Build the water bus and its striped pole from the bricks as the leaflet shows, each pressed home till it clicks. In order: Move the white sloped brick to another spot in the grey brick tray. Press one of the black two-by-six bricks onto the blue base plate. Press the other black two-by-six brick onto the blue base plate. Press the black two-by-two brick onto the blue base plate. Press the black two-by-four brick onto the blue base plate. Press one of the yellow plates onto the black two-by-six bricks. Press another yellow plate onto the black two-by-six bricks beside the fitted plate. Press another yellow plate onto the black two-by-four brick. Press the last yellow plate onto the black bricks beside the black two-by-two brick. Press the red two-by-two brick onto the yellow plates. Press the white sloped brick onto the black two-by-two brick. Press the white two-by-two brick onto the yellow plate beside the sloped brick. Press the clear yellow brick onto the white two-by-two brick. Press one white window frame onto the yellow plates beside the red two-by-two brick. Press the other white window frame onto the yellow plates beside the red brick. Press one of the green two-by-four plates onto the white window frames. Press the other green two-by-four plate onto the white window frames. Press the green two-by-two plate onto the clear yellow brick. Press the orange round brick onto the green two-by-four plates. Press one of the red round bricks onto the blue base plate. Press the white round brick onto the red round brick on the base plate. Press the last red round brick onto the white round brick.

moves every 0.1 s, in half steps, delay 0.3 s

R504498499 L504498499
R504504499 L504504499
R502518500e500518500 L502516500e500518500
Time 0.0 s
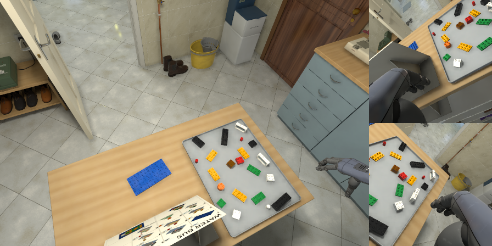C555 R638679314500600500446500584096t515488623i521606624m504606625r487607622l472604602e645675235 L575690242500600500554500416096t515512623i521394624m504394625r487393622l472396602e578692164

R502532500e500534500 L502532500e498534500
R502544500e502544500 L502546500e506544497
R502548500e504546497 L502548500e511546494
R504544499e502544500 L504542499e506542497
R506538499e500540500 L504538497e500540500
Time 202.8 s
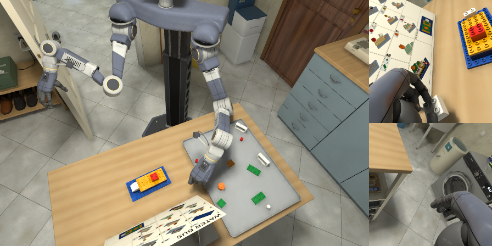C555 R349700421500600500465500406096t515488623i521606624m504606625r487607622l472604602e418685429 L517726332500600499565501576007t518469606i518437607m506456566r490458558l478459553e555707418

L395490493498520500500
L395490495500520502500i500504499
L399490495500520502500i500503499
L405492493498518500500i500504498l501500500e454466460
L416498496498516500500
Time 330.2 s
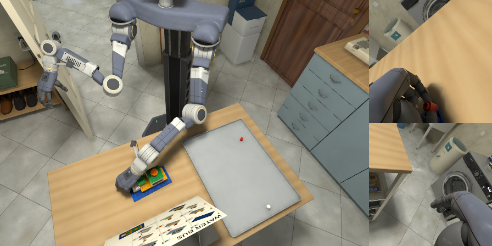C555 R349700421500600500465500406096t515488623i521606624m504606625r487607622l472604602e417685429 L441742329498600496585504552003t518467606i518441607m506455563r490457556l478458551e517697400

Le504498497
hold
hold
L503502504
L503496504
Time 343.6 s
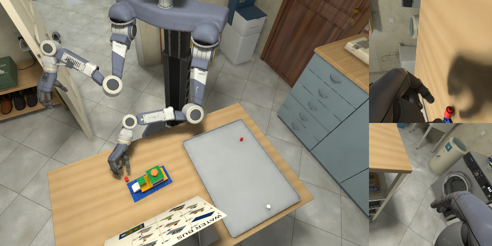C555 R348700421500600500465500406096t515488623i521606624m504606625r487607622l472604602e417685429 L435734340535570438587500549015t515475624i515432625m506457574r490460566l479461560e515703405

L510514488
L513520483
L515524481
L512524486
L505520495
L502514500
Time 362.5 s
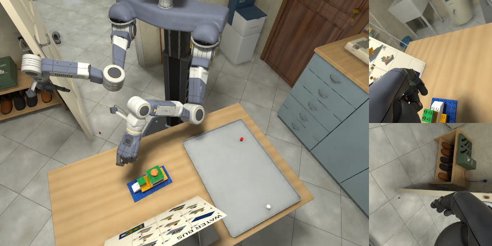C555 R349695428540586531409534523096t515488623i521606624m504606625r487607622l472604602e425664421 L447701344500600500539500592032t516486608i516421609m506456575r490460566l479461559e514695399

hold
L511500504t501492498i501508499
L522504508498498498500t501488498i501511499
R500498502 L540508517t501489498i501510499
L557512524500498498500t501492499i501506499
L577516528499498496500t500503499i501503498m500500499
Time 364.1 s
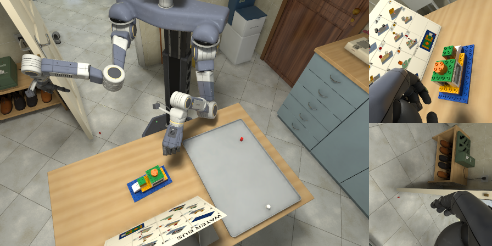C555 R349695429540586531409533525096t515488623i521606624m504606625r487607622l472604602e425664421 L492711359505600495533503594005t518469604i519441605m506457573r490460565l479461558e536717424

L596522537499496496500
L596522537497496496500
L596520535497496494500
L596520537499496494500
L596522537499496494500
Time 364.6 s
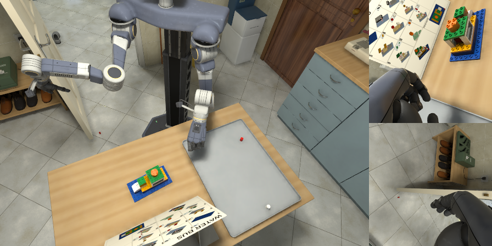C555 R349695429540586531409533525096t515488623i521606624m504606625r487607622l472604602e425664421 L519717369510599494529503596010t517471606i518435607m506457574r490460566l478461560e536724446

L596522535499496494500
L596522535499496494500
L596520537497496494500
L595522537497496496500
L594522535499496496500
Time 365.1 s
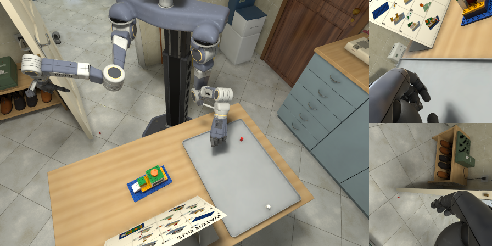C555 R349695429540586531409533525096t515488623i521606624m504606625r487607622l472604602e425664421 L546723378514599492526504597010t517471606i518435607m506457574r490460566l478461560e528725458

L592522534499496494500
L581522531499496496500
R500500502 L568524526499496496500
L550526519
L533526514500498498500
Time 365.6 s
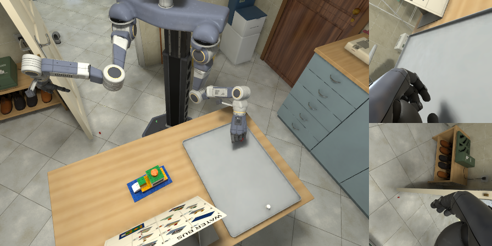C555 R349695429540586531409533525096t515488623i521606624m504606625r487607622l472604602e425664421 L572730387518598491522505597010t517471606i518435607m506457574r490460566l478461560e527725458

L518522509
L505516503
L500508502
L498502502
hold
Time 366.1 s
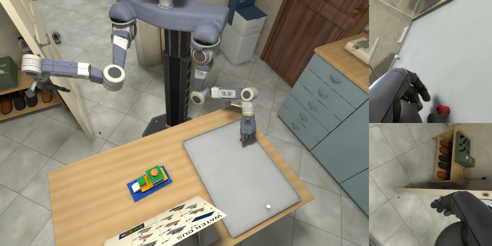C555 R349695428540586531409533525096t515488623i521606624m504606625r487607622l472604602e425664421 L585737392520598491520505598010t517471606i518435607m506457574r490460566l478461560e528725457

hold
hold
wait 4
L500508500
L500516500
L500520500
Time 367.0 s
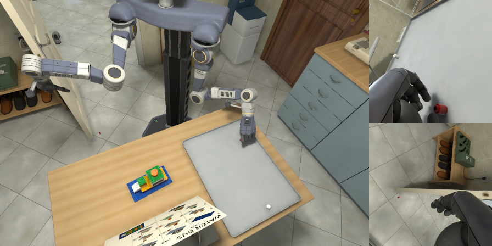C555 R349695428540586531409533525096t515488623i521606624m504606625r487607622l472604602e425664421 L585738392520597491520505598010t517471606i518435607m506457574r490460566l478461560e527725457

L500520502
L498516502
L500508502
L500502502
hold
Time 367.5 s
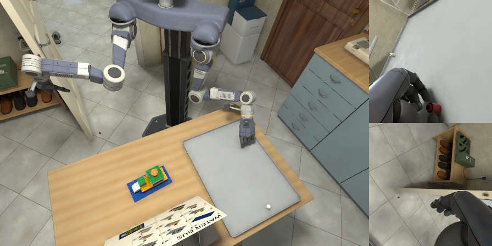C555 R349695428540586531409533525096t515488623i521606624m504606625r487607622l472604602e425664421 L585743392520597491520505598010t517471606i518435607m506457574r490460566l478461560e526725458

hold
Lt500495500i500504500
hold
Li501504500
Li501505500
Lt500503500i500501500
Lt500499498i500503498m500500499r500500499l501500499
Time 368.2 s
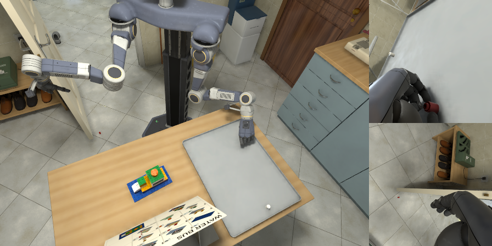C555 R349695428540586531409533525096t515488623i521606624m504606625r487607622l472604602e425664421 L585743391520597491520505598006t517468606i518437607m506457574r490460566l478461560e525725459

Lt501494496i501505496m500500497r500500497l501500497
Lt501491496i501508496
L500494502t501493497m500500497r500500497l501500497
L500488502t501492497i502509497m500500497r500500497l501500497
L494476501t501491497m500500497r500500497
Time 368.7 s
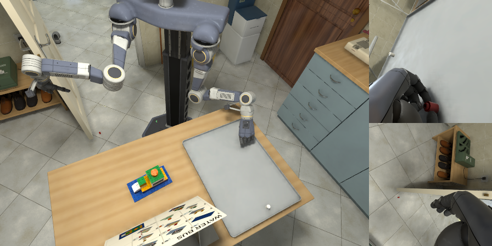C555 R349695428540586531409533525096t515488623i521606624m504606625r487607622l472604602e425664421 L585743391520597491520505598003t518467605i518440606m506457573r490460565l479461559e525725459

L482464499500502500500m500500497r500500497l500500498
L459460498500506500500i501509496m500500497r500500497l500500498
L434466494500508500500
L415476490500510500500t501490495m500500497r500499497l500499498
L402484486500512500500
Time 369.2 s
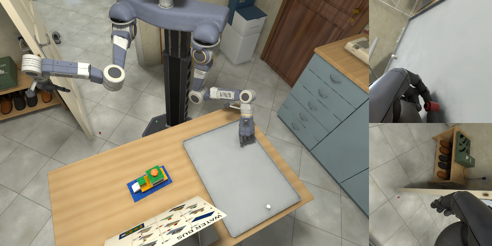C555 R349695428540586531409533525096t515488623i521606624m504606625r487607622l472604602e425664421 L583738391521597491521505598002t518467606i519441607m506457568r490460561l479461555e526725458

L397488481498512500500
L396490479498512500500m500499498r499499499l500499499
L396492477500514502500e480496524
L398492475500514502500
L399492472500514500500r500498499l500499499
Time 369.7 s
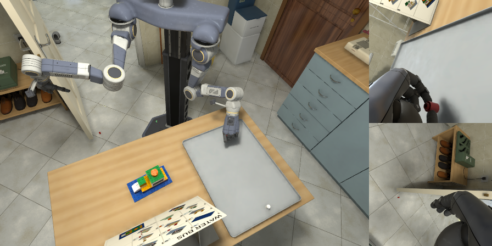C555 R349695428540586531409533525096t515488623i521606624m504606625r487607622l472604602e425664421 L559732387520597489530505595002t518466606i519441608m506457564r490459557l479460552e518725465

L399492470500514500500
L400490466498514500500
L402492464498514502500
L403492461500514502500
L403492459500514500500
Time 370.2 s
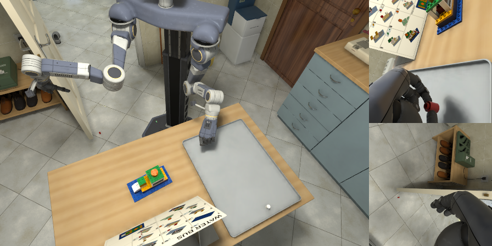C555 R349695429540586531409533525096t515488623i521606624m504606625r487607622l472604602e425664421 L530730380519597487542504591003t518466606i519441608m506456563r490457556l478458551e518724469

L402492457498512500500
L404490457498512502500
L408490454498514502500e543480394
L407490450500514502500e530472391
L409492448500514502500e509466395
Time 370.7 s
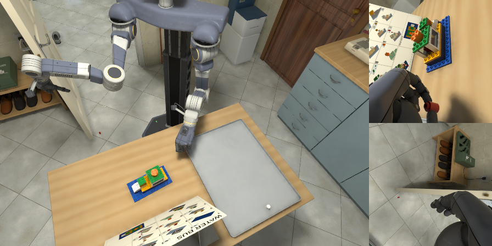C555 R349695428540586531409533525096t515488623i521606624m504606625r487607622l472604602e425664421 L503728368517597484553504584003t518466606i519441608m506456563r490457556l478458551e532725455

L410490446498514502500e492462402
L412490443498514502500
L412490441498514502500
L415492439498514502500
L417492436500512502500
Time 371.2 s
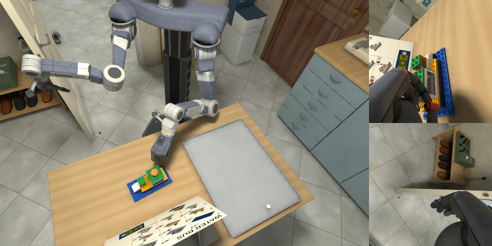C555 R349695428540586531409533525096t515488623i521606624m504606625r487607622l472604602e425664421 L477726354515597482564504577003t518466606i519441608m506456563r490457556l478458551e537717426

L421500436500512502500
L425510437498512502500
L439526448498510502500
L459542465498508502500
L480550479
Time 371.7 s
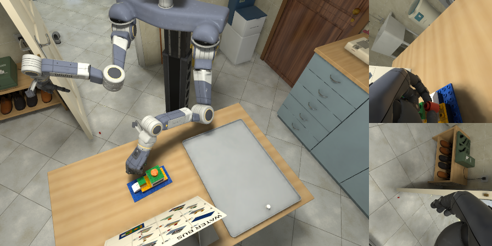C555 R349695428540586531409533525096t515488623i521606624m504606625r487607622l472604602e425664421 L453725337513597481573504568003t518466606i519441608m506456563r490457556l478458551e525704405

L496548491
L504538499
L504526501
L502512502
hold
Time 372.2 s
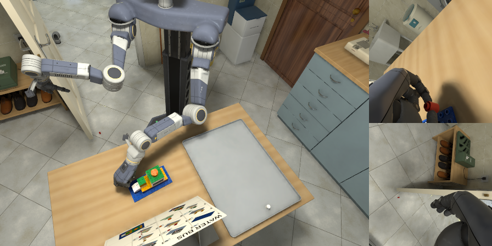C555 R349695429540586531409533525096t515488623i521606624m504606625r487607622l472604602e425664421 L442735328511597480577504564003t518466606i519441608m506456563r490457556l478458551e517699402

L502500502
hold
hold
hold
hold
L503498504
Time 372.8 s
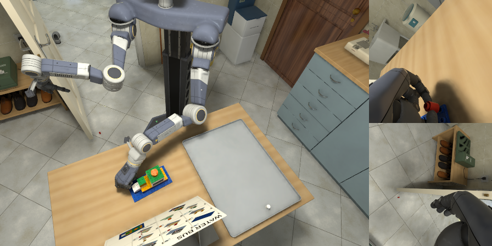C555 R349695429540586531409533525096t515488623i521606624m504606625r487607622l472604602e425664421 L442739328510597480576505564003t518466606i519441608m506456563r490457556l478458551e517701403

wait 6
L502506500500500502500
L504512497501500504500
L504512497
L502508500498500502500
L500508502
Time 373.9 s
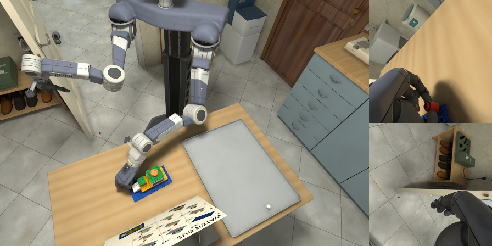C555 R349695429540586531409533525096t515488623i521606624m504606625r487607622l472604602e425664421 L442740328510597480576505564003t518466606i519441608m506456563r490457556l478458551e518701403

L503510504500500500500e501496496
L503514504
L503518504
Lt502491497i502510495m500499500
hold
